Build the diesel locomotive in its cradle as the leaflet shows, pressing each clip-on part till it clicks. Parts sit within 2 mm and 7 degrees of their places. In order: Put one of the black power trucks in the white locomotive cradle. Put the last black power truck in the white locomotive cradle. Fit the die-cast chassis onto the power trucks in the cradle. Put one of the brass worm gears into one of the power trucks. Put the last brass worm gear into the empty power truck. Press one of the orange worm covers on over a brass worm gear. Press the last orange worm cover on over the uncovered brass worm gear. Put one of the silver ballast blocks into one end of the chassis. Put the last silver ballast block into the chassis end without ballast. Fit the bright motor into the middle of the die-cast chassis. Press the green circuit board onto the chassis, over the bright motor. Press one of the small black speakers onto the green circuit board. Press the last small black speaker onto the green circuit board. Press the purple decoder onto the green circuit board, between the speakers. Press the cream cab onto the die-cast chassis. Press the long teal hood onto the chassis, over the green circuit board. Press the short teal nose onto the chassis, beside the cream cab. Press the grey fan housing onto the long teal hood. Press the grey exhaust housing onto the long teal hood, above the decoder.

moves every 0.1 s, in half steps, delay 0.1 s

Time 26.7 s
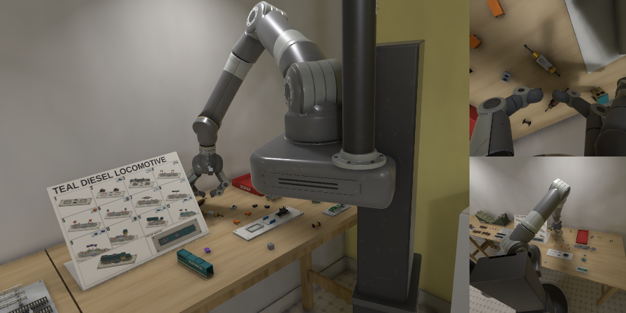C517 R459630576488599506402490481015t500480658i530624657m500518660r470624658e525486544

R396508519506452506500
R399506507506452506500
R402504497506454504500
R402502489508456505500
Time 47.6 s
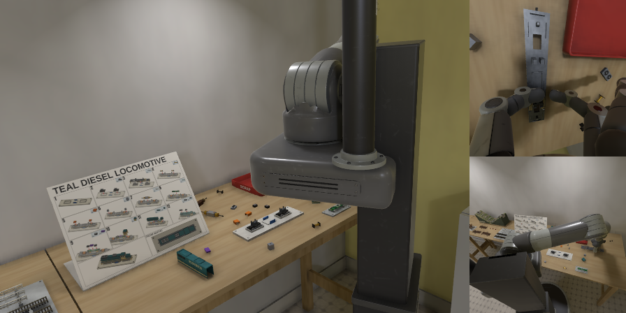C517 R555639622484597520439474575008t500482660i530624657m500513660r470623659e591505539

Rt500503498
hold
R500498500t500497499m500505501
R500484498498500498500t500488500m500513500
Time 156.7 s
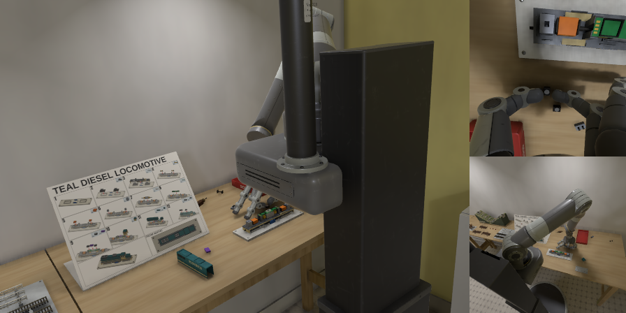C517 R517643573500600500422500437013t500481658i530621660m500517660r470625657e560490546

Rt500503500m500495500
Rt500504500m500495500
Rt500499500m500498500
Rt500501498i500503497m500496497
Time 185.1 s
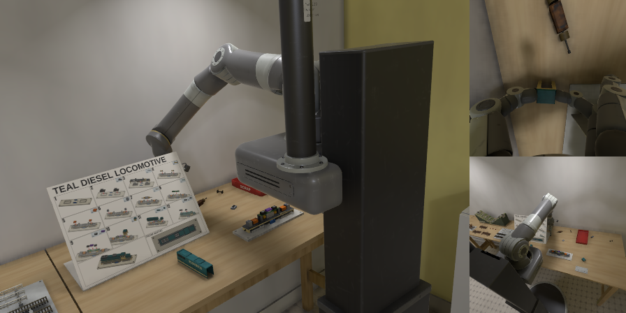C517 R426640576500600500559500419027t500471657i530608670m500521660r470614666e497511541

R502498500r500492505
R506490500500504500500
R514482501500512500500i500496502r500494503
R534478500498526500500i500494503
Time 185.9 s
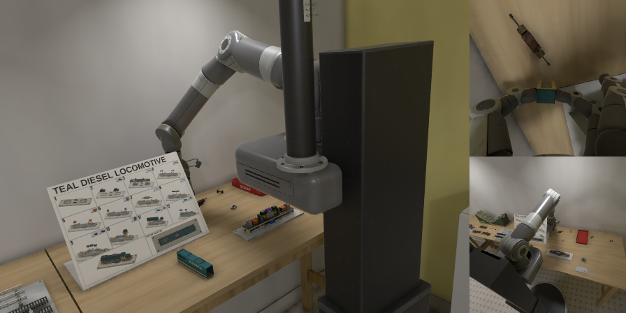C517 R438634576500600498533499406027t500471658i530602673m500521660r470600674e504501543

R581484489498560500500i500495502r500497501
R583484490498562500500
R583484490500562498500
R577486489500560498500
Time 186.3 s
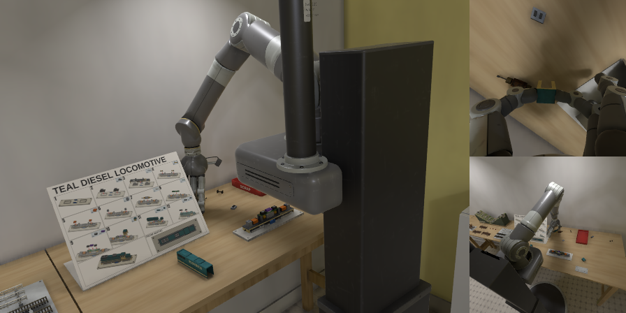C517 R455631574498600498486498401027t500471658i530595676m500521660r470595676e514488543

R573486487500558498500
R577486485500562498500
R581486483500566500500
R584486480498568500500
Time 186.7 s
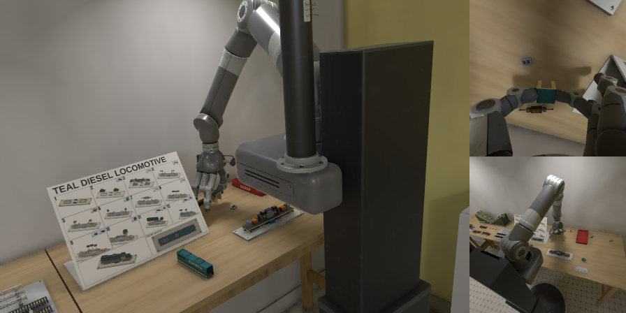C517 R473628572498600500443499418027t500471658i530595676m500521660r470595676e520477539

R586486478498572498500
R586486478498574498500
R584488476500574498500
R582490473500574498500
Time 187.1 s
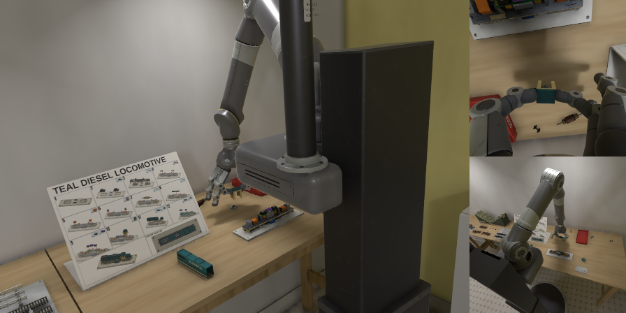C517 R491625567498600500408499461027t500471658i530595676m500521660r470595676e525468534

R578490471498572498500
R576492471498572498500
R574496469498574498500
R570500467500572498500
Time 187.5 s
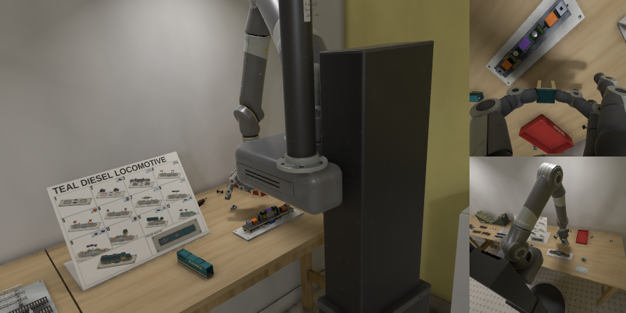C517 R509623561500600501401499517027t500471658i530595676m500521660r470595676e528461530

R565506464500570500500
R553512463500562500500
R540516467500552500500
R524516476500534500500
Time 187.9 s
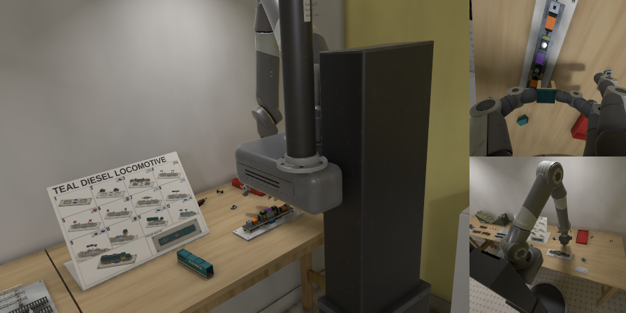C517 R523624553500600501424499565027t500471658i530595676m500521660r470595676e530459528

R513514485500520500500
R505508492498510500500
hold
R500500500
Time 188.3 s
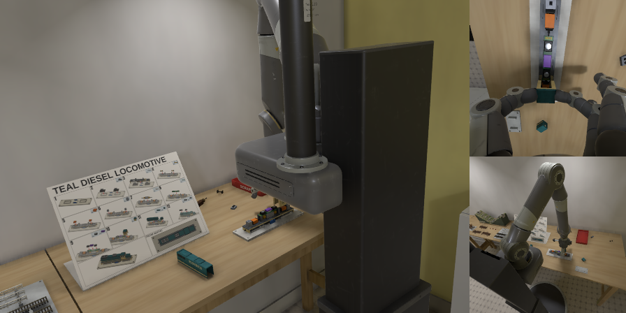C517 R527627550500600501438499578027t500471658i530595676m500521660r470595676e531461530

hold
R500502500502500500500
R500504500504500502500
R500506498506500502500
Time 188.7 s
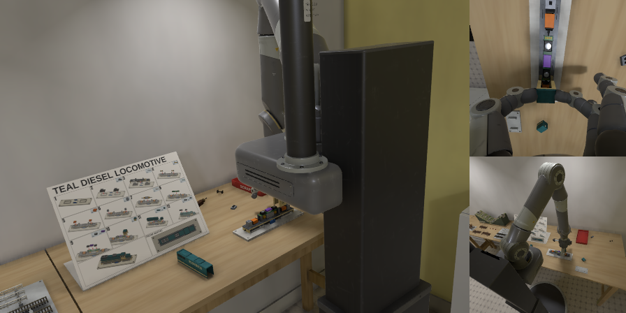C517 R527627550500600501438499578027t500471658i530595676m500521660r470595676e531461530

R500514498
R500520500
R500524502
R500522500
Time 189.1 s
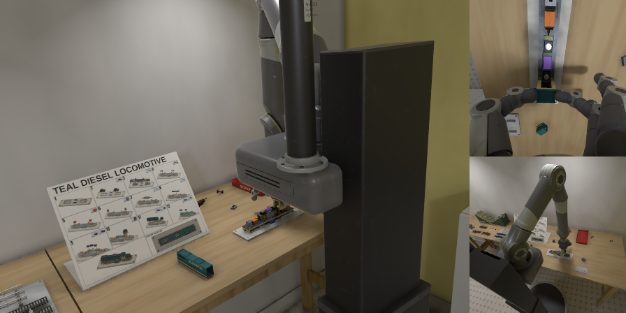C517 R527630549499600503438497578027t500471658i530595676m500521660r470595676e531463532

R500518500
R498514500
R500516500
R500522502
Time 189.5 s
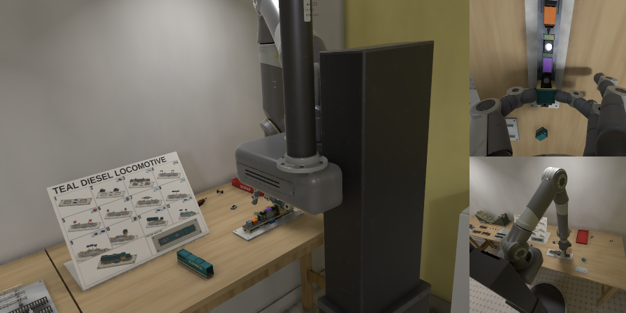C517 R527633549499600504438496578027t500471657i530595676m500521659r470595676e530466534

R500522502
R500518502
R500508502
R500500502
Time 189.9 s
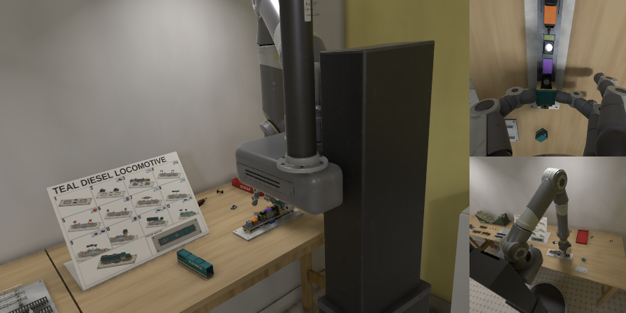C517 R527634549499600504438497578027t500471656i530595676m500521657r470595676e530467535

R502500502
hold
hold
R502500502t500506498m500491496
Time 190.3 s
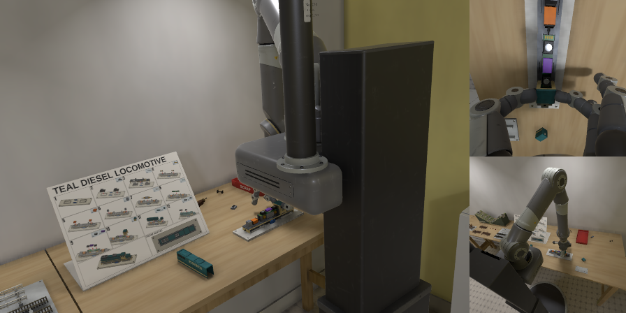C517 R527634549499600504438497578027t500470657i530595676m500521659r470595676e530467534

Rt500500499m500499500
R500498502t500499500m500501500
R500496502t500497500m500502500
Rt500497500m500503500
R500492500t500497500
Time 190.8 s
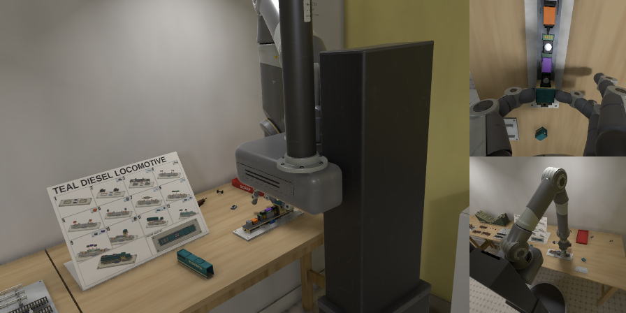C517 R527633550499600504438496578032t500467657i530595676m500523659r470595676e530466534

R500482500
R498472498t500499500i500505497m500504500r500505497
R492466499500504500500t500502500i500516491m500504500r500516491
R482466499500508500500i500517491r500520488
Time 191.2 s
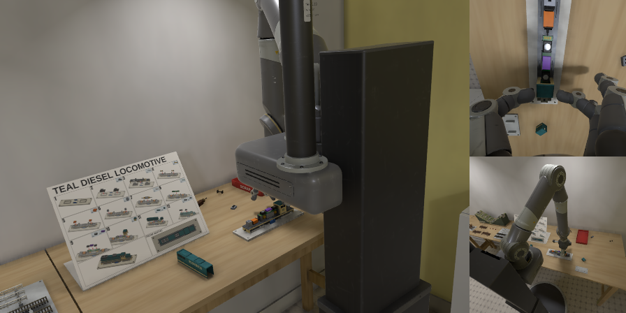C517 R526628550499600504438496579037t500466657i530597675m500526659r470598675e531463531

R460472493500516500500t500503501i500520487r500519488
R435478486498528500500i500515489m500501501r500514490
R412486472498540500500i500511492r500509493
R397492459498546500500i500506495r500506495
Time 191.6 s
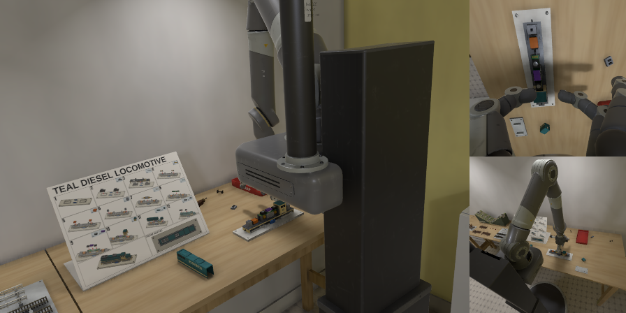C517 R515623547499600504452496588037t500468658i530620661m500529660r470620661e524457525

R394498445498550500500
R396502437500550500500i500501499
R401504427500550500500
R405504421498550500500
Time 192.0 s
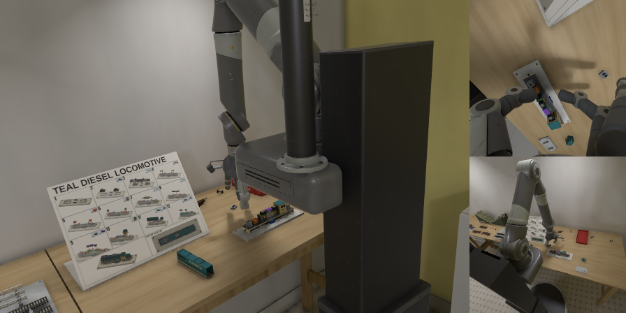C517 R492622535500600503489497599037t500469658i530624657m500529660r470624657e502457514

R412506414498548502500
R418510410500548502500
R424512403500550502500
R429512399498550502500
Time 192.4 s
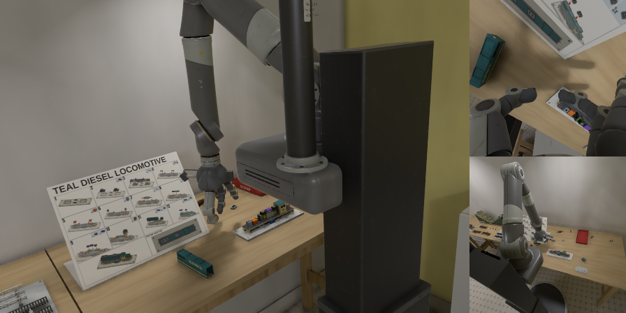C517 R473624515501600502528498596037t500469658i530624657m500529660r470624657e484458498

R439516396498548502500
R451520396498546502500
R468524410500540502500
R479528428500532502500
